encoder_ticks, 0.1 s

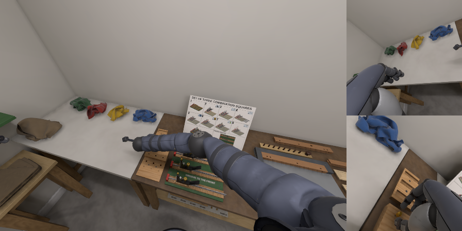R joints 62 -5 -103 48 31 -70 107, 622 8 45, 5 -3 -100, 87 -49 6, 9, tips 15 30 125, 15 64 126, 6 44 74, -10 40 66, -21 39 60. L joints 103 97 -68 133 91 -86 37, 372 371 479, 0 0 -100, -100 0 0, 96, tips 15 12 123, 21 -106 124, 4 -106 125, -13 -107 122, -28 -104 102. Torso joints 891. Base. Camera 131 -19 746, 72 -18 -68, -24 -97 0
2753,1994,878,2597,2398,1246,3262,9,15,30,125,15,64,126,6,44,74,-10,40,66,-21,39,60,3218,3149,1273,3561,3079,1064,2467,96,15,12,123,21,-106,124,4,-106,125,-13,-107,122,-28,-104,102,891,0,0,2048

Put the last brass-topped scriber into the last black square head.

2742,1991,889,2585,2382,1252,3258,10,15,29,125,15,64,126,6,44,74,-10,41,65,-21,39,59,3217,3149,1273,3562,3078,1064,2467,96,15,12,123,21,-106,124,4,-106,125,-13,-107,122,-28,-104,102,891,0,0,2048
